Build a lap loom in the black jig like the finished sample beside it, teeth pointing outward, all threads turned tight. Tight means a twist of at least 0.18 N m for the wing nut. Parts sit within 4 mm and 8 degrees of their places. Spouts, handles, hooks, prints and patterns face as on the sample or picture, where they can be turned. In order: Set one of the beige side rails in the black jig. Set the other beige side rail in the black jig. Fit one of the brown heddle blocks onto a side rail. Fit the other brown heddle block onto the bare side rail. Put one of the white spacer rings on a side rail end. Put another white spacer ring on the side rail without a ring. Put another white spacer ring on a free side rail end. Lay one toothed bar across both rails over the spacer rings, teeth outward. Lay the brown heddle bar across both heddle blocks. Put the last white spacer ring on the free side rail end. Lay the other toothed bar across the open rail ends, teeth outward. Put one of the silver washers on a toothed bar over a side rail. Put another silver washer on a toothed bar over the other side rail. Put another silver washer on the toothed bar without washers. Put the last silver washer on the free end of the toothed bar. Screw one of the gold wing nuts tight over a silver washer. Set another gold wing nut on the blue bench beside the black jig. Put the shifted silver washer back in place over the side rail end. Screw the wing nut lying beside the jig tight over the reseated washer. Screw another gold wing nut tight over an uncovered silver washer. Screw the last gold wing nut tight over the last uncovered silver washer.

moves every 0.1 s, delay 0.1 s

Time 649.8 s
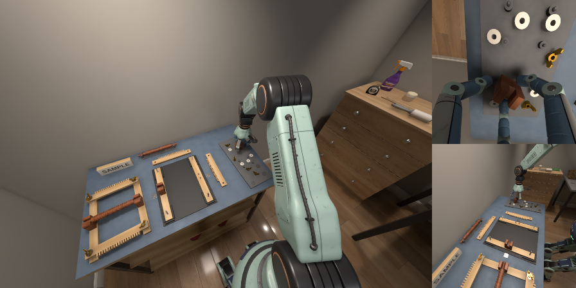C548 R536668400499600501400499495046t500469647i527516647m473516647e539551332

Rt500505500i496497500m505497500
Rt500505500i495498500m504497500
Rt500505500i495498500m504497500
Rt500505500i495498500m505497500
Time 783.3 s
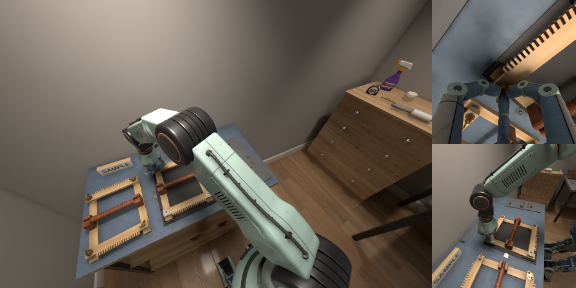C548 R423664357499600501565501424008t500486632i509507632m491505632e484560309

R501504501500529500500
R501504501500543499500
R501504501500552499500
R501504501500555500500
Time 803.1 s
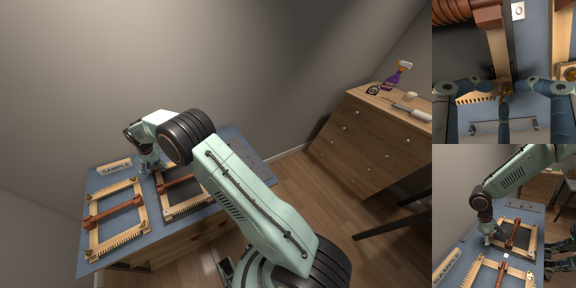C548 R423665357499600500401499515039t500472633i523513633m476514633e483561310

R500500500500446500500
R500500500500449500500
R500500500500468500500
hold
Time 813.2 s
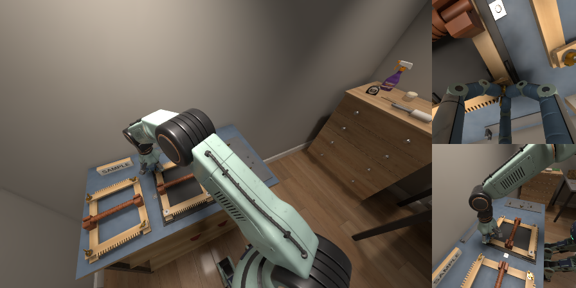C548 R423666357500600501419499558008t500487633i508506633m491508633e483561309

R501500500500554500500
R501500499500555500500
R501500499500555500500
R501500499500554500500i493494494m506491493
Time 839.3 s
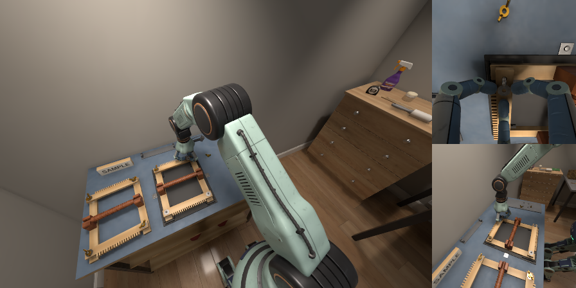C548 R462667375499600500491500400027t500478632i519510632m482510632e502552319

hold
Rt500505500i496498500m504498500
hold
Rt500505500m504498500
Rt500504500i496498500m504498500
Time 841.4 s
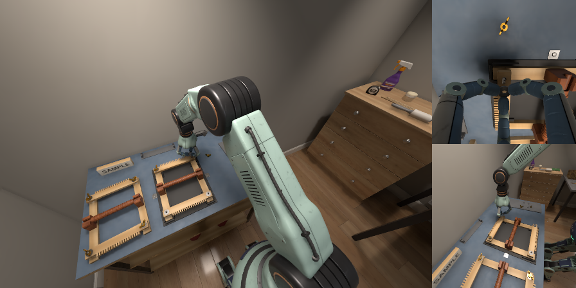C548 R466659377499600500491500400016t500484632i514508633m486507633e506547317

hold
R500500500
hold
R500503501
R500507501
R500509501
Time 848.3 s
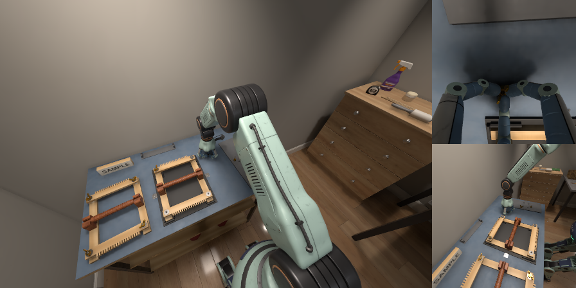C548 R488677387500600501491501400009t500485632i510506632m491506632e514556328

R500491500
R500481500
R500471500
R497465499500498500500
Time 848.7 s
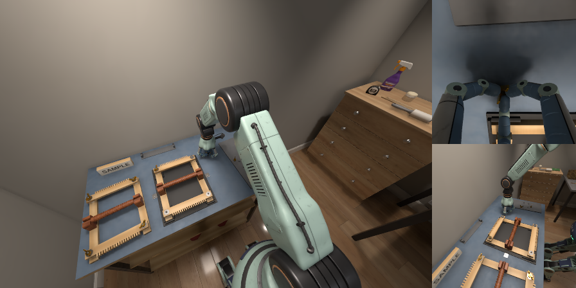C548 R488673387500600501491501400008t500485632i510506632m491506632e514553327

R493464496500495500500
R483471492500489500500
R471481487500481500500
R463490484499476500500
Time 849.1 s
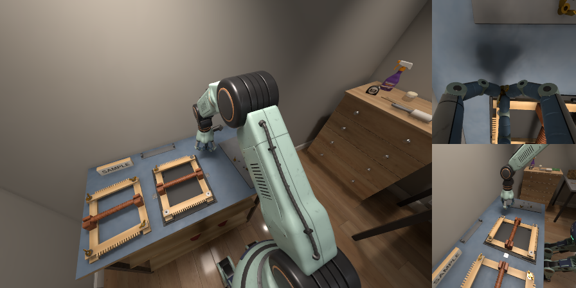C548 R484659385500600501500501400008t500485632i510506632m491506632e514545321

R461496483499475500500
R468502485500479500500
R480507490500487500500
R489507495500493500500
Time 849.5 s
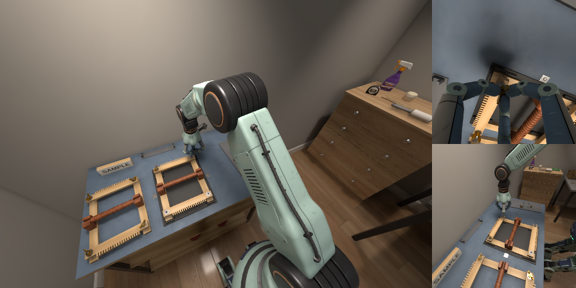C548 R469656378500600501533501406008t500485632i510506632m491506632e508545317

R496504499
R499501500500500501500
Ri495495496m505495496
hold
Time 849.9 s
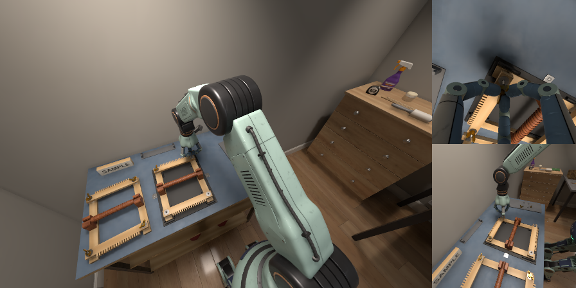C548 R466658377500600501539501408008t500485632i510506632m491506632e506546317

R501503499
R501507499499500500500
R500510499
R500511499
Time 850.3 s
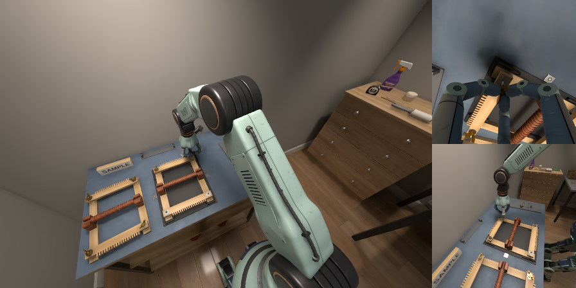C548 R467660377499600500539501408008t500485632i510506632m491506632e506547318

R500510499
R500510500
R500508500
hold
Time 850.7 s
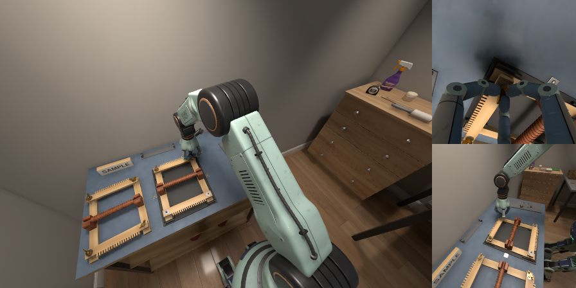C548 R467664377499600500539500408008t500485632i510506632m491506632e505549319

hold
hold
R500501500500502500500
R500502500500510500500
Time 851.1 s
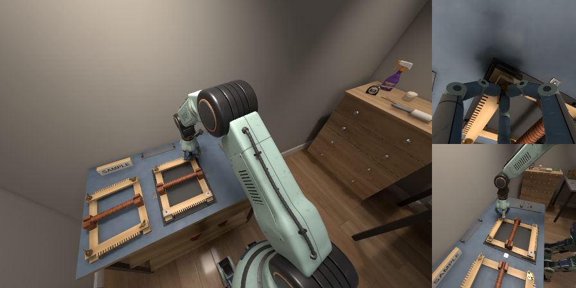C548 R466665377499600500539500408008t500485632i510506632m491506632e505549319

R500502500500520500500
R500502501500536500500
R500502501500548500500
R500502501500554500500
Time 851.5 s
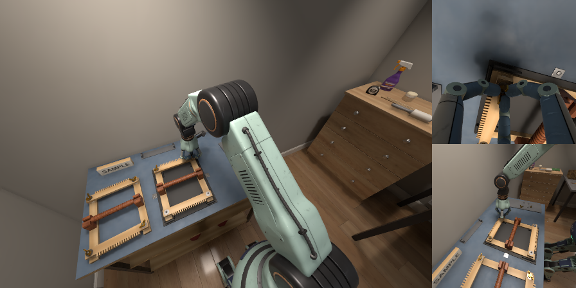C548 R466665377499600501510501400008t500485632i510505632m491506632e505549319

R501502500499556500500m504494496
R501502500499556500500
R501502500499556499500
R501502500500557499500
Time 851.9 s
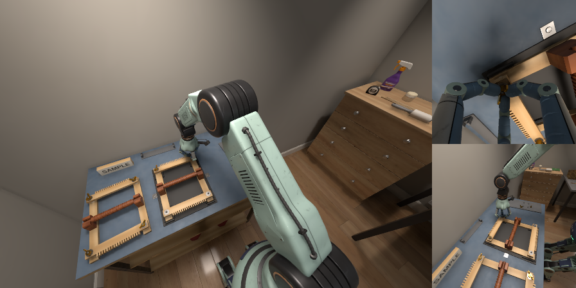C548 R466665377499600500435499424008t500485632i510505632m491506632e505549319

R501502500500556500500
R502502500500556500500
R502502500499556500500
R501502499499556500500
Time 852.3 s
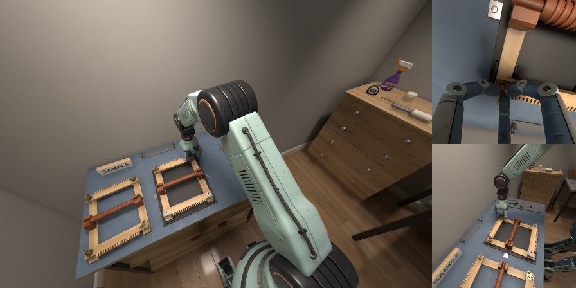C548 R466665377499600501400499496008t500485632i510505632m491506632e505550319

R501502499499555500500
R502502499500555500500
R502502499500556499500t500506497i496496497m504493496
R501502498499556499500
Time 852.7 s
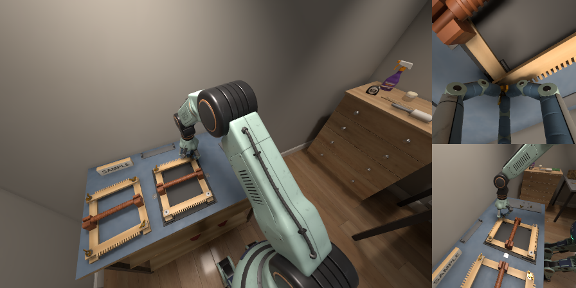C548 R466665377499600501429499570008t500485632i510505632m491506632e505550319

R501502498499556500500
R501502498500556500500
R500502498500556500500
R500502498500556500500
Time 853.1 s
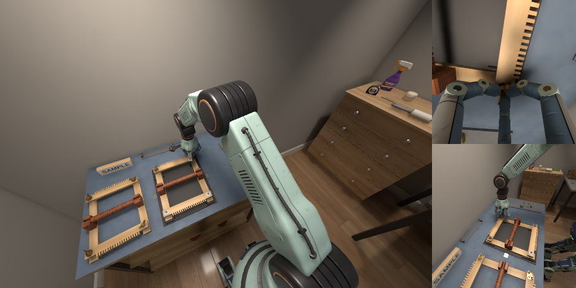C548 R466665377499600500503500600008t500486632i510505632m491507632e505550320

R500502499500552500500
R500502499499534500500
hold
hold
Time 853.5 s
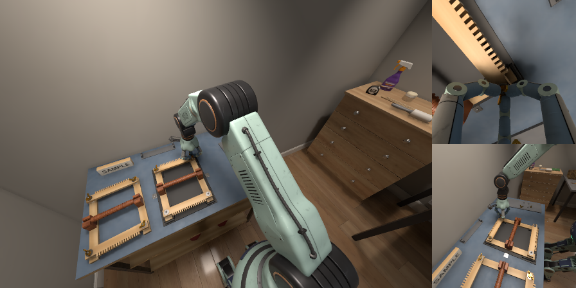C548 R466665377499600500565501576008t500486632i510505632m491507632e505550320

hold
Rt500502499i498498499m502496498
R499502499500498499500t500499500i499500500m501500500
R499502499500497499500t500498500i502501500m498501500
R499502499500495500500t500496500i504502500m496502500
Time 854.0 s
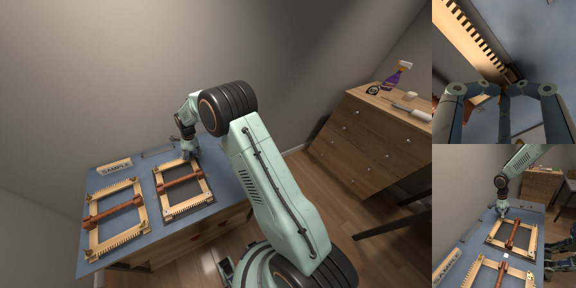C548 R466665377499600500566501575009t500485632i510506632m491507632e505550320

R500502500500488500500t500489502i511506500m488506500
R500501500500479500500t500483504i524513505m476513505
R500497500500467500500t500481510i531518513m473514512
R500495500500457501500t500482512i519511512m482510512
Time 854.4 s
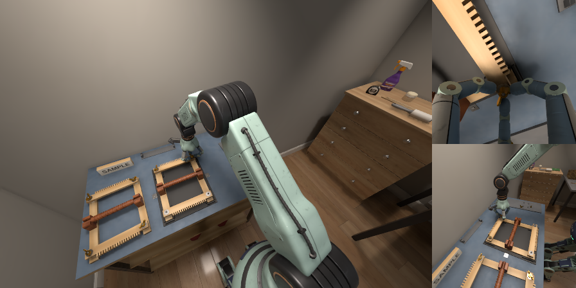C548 R466666377499600500551500586032t500475634i520511633m480513633e505550320

R500494500500454501500i507504508m492504508
R500494500500454500500i498499502m499500503
R500494500500453500500t500499501
R500494500500452500500
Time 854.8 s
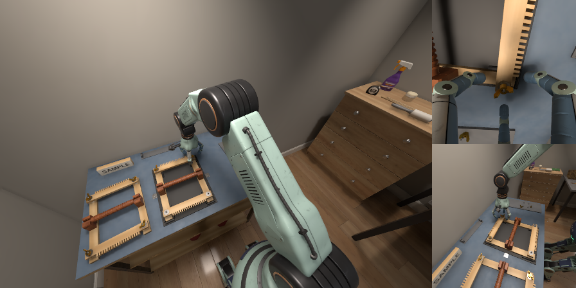C548 R466663377499600500488500599071t500457646i539522645m462522645e505549319

R500494500500453500500
R500494500500453500500
R500494500500453500500
R500494500500453500500
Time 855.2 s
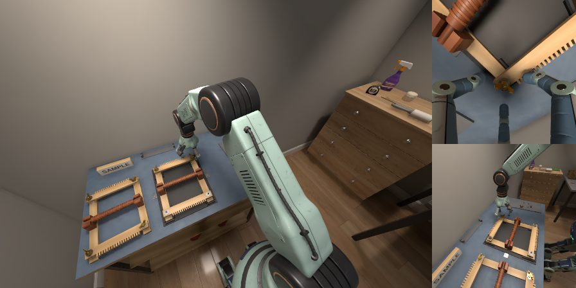C548 R466661377499600500426499567070t500457646i537521645m463522646e506548318

R499494500500452501500
R499495500500456501500
R500497500500473500500
R500499500500490500500
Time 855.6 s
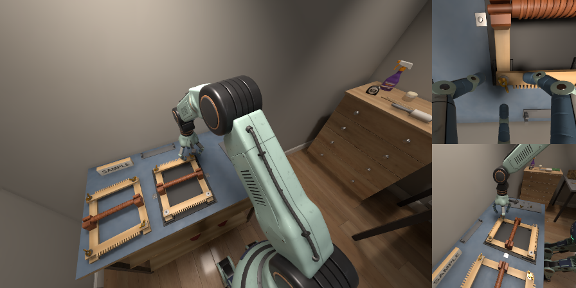C548 R466658377499600500400499505070t500457646i537521645m463522646e506546318

hold
hold
R496499502500500502500
R492498503500500506500
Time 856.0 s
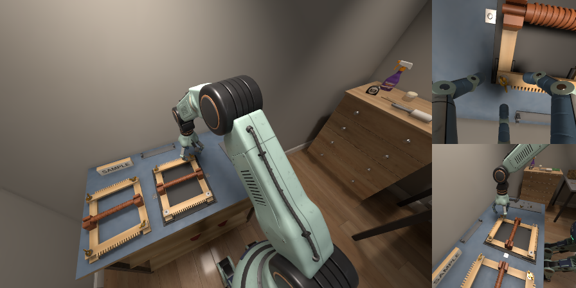C548 R466658377499600500400499496070t500457646i537521645m463522646e506546317

R487497505500501509500
R485496506500501511500
R487499505500500509500
R492503503500500505500
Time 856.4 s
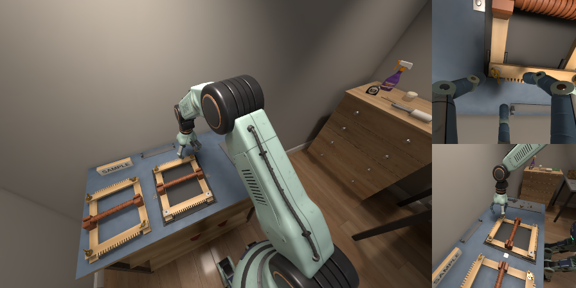C548 R461656379487599500401487496070t500457646i537521645m463522646e507546318

R496508501
R499510499500500501500
R503507495
R506502490
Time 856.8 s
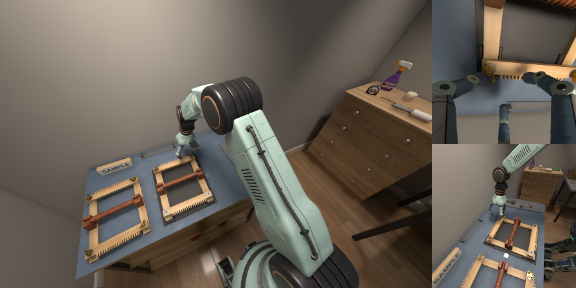C548 R459659380483598500402483496070t500457646i537521645m463522646e507548319

R503500487
R498500486
R493500489
R490500491500500500500
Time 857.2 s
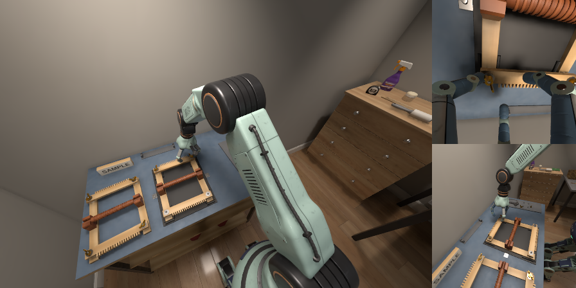C548 R459660375482598500402482496070t500457646i537521645m463522646e508545317

R487500496
R486500501
R487500507t500503499
R491501511t500505499
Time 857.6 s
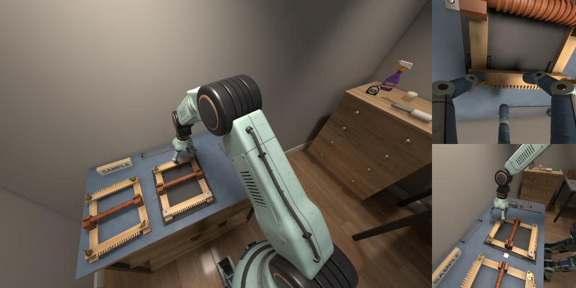C548 R455660373482598500402483496072t500454646i537521645m463522646e505546316

R496501515
R501500517t500504499
R506500515t500502500
R511500511
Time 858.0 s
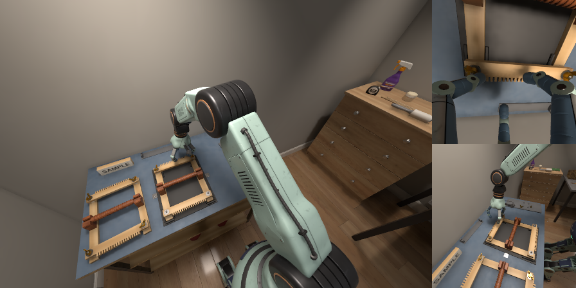C548 R453660378483598500402483497069t500458645i537521645m463522646e504549319

R514501505t500498501
R515501499t500496501
R514501494t500494501
R511501489t500492501
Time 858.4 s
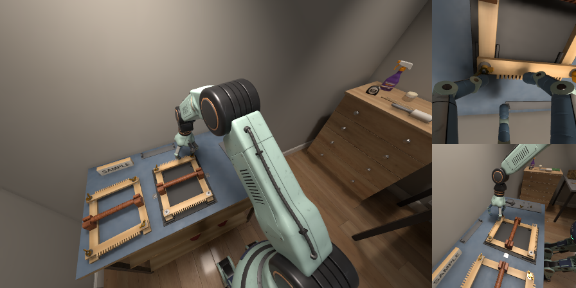C548 R457660380482598500402482496066t500463644i537521645m463522646e507549320

R505501485t500491502
R499500485t500493501
R493501487
R489500491
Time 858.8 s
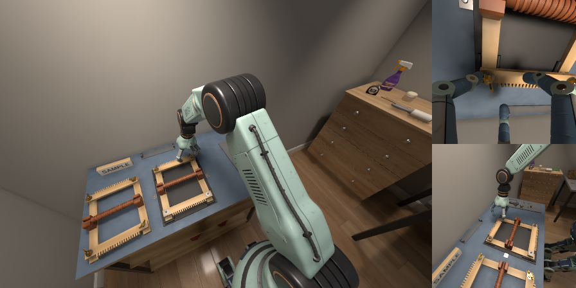C548 R459660375482598500402482496072t500454646i537521645m463522646e508545317

R487500497t500501500
R486500502t500503500
R488500507t500505500
R491501511t500507499
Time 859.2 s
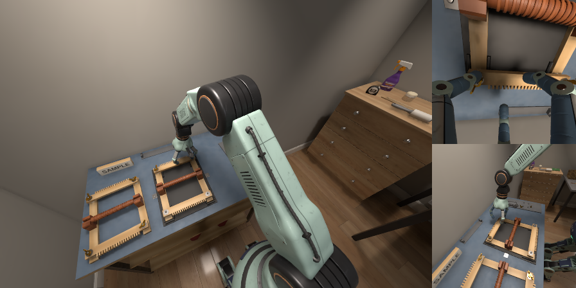C548 R454660373482598500402483496075t500451646i537521645m463522646e505546316

R496500515t500508499
R501501517t500507499
R507500517
R511501511t500502500
